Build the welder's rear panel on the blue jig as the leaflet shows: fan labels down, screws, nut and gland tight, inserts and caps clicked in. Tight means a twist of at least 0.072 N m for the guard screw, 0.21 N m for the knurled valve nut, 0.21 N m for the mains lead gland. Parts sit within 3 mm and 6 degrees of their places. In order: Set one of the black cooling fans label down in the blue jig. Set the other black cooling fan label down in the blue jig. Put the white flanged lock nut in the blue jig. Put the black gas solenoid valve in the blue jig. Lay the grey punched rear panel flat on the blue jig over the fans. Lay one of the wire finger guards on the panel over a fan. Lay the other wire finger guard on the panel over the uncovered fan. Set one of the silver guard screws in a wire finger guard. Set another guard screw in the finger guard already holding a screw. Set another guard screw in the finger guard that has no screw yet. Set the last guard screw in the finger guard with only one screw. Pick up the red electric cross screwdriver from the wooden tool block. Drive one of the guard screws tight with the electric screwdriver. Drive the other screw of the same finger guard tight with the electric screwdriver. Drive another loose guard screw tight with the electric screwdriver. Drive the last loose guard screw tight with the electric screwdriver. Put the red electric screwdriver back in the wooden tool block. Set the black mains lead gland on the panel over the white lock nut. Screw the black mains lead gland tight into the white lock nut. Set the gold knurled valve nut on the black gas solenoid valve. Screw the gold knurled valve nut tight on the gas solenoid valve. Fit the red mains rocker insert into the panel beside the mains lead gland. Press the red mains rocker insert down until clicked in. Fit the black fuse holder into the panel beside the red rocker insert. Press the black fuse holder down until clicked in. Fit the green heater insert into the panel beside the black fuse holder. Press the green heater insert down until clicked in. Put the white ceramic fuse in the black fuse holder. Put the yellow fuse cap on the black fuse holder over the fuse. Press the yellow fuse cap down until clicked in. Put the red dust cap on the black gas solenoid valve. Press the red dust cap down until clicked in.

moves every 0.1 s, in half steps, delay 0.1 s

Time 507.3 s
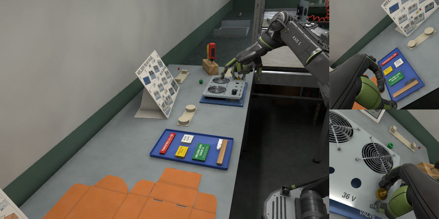C528 R608661641500600501408500540031t515524624i524570625m506570625r490540566l479539560e703594634 L569595474501600501593499464061t514494625i519469588m504368619r491467567l481466562e607574394

R503498503499436502500
R502498501499438502500
R500498500499438502500
R502498501499430502500
R502500501499420502500e452526500
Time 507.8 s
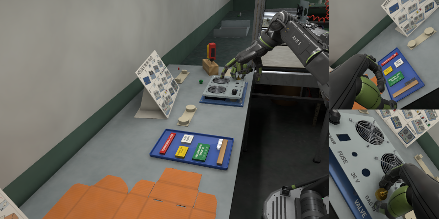C528 R608661642500600500401500483031t515524624i524570625m506570625r490540566l479539560e702595634 L569595474501600501593500464061t514494625i519469588m504368619r491467567l480466562e607574394

R500500500498422504500
R501500498498454504500
hold
R503500499500498500500
hold
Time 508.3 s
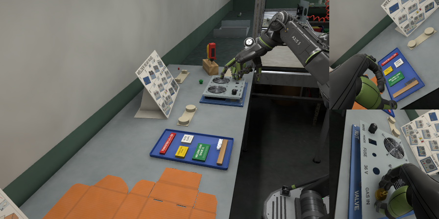C528 R608661642498600498421497439031t515524624i524570625m506570625r490540566l479539560e693599634 L568595474501600500593499464061t514494625i519469588m504368619r491467567l480466562e607574394

hold
hold
hold
Rt500505500i500495500m500495500
hold
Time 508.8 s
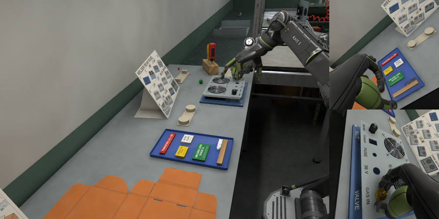C528 R608661642499600498421498438031t515524624i524570625m506570625r490540566l479539560e693599634 L568595474501600501593500464061t514494625i519469588m504368619r491467567l481466562e607574394

Ri500495500m500495500
Rt500504500i500495500m500495500
Ri500495500m500495500
Rt500504500i500494500m500494500
Rt500502500m500497500
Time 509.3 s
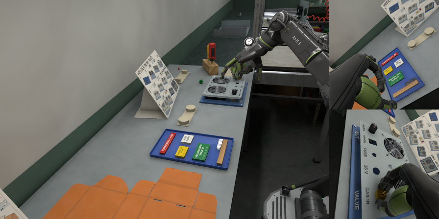C528 R608660642498600498421498438019t515528624i524563626m506563626r490540566l479539560e693599634 L568595474501600501593499464061t514494625i519469588m504368619r491467567l481466562e607574394

Rt502515496i498491497m500492497r500500499l500500499
Rt503529489i497485494m500486493r500500497l500500497
Rt505538481i496480491m499480489l501500497
Rt506537482r500500497
Rr500500497l501501498
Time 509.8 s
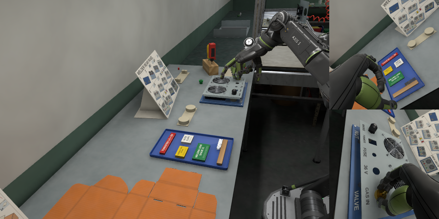C528 R608661642498600498421497438011t512534623i524559625m504560625r490540563l479539557e693599634 L568595474501600500593499464061t514494625i519469588m504368619r491467567l481466562e607574394

R503502497501506498500i496480492m502482491r500500497l500500498
R503502497501534498500t508535483m503482491r500500497l500500498
R504502495501566498500r500500497l500500498
R506506492501578498500
R506510492499572497500t512526487r500501498l500501498
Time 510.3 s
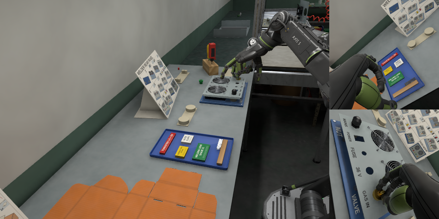C528 R607659642497600500406497467000t506542620i527557625m502554624r490540559l479540554e699598634 L569595474501600501593500464061t514494625i519469588m504368619r491467567l481466562e607574394

R507516494500566496500
R505514494501546498500
Rt514527486r499501499l500501499
hold
R505514494500502496500
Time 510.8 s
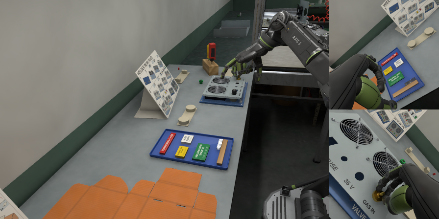C528 R607659642496600500400496506000t504542620i527556624m502555624r490542557l479541552e705596633 L569595474501600501593500464061t514494625i519469588m504368619r491467567l481466562e607574394

Rr500501499l500501499
hold
Rt514527486
Rt513522490i494488495m503489493r500500501l500499501
Rt512504498i496498498m503499497r500499502l500500503
Rt510487503i497510500m502511500r500498505l501498507
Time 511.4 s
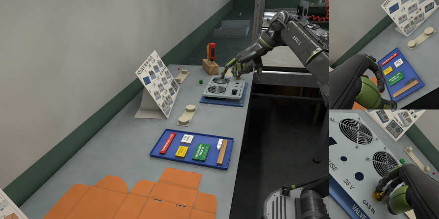C528 R607659642497600500400497507000t505541621i526556624m504556625r490542557l478542551e705596633 L569595474501600501593500464061t514494625i519469588m504368619r491467567l481466562e607574394

Rt509483504i498513501m501513501r500498508l501498507
Rt510482504i499514502m501513502r500499507
R502510495t510482504i499509502m502507501
Rt512481504i499502500m501501500r500500502
Rt512481503i500499500
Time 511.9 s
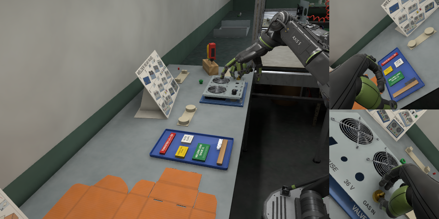C528 R607659642498600501400498507025t511531622i524572626m506571626r490540565l479539559e705596633 L568595473501600501593499464061t514494625i519469588m504368619r491467567l481466562e607574394

Rt509485502i500498500
R503500499500498500500t499501500
R503500499500480500500t495507500i500499500
R502500501500456500500
R501500503499440502500t496506500
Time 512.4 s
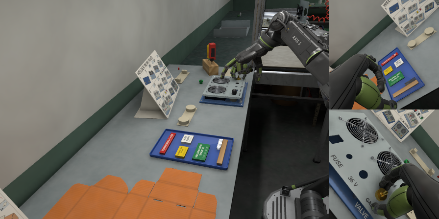C528 R608661641499600500400499497035t518520625i523570626m506570625r490540566l479539559e704597633 L569595473501600501593500464061t514494625i519469588m504368619r491467567l481466562e607574394

R501500503499426502500
R502502501499416502500
R501500498498430504500
R499500497499464502500
hold
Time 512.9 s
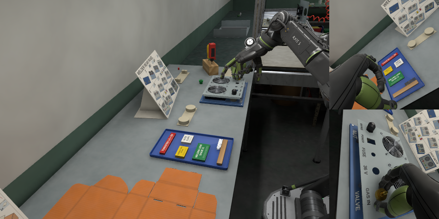C528 R608660642499600498421498439031t516524625i524569626m506570625r490540566l479539559e694600634 L568595474501600501593499464061t514494625i519469588m504368619r491467567l481466562e607574394

hold
hold
Rt500504500i500497500m500498500
Rt500507500i500494500m500495500
Ri500494500m500495500
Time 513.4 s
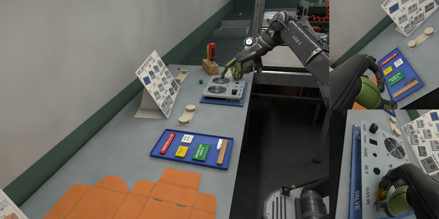C528 R608660642499600499421499438028t515525625i524568626m506569625r490540566l479539559e693600634 L569595474501600501593500464061t514494625i519469588m504368619r491467567l481466562e607574394

R501500498499500502500t500507500i500494500m500495500
Rt500501500i500493500m500495500
R503502499t500500499i500493499m500494499
Rt500499499i500493499m500494499
Rt500506499i499497499m500498499
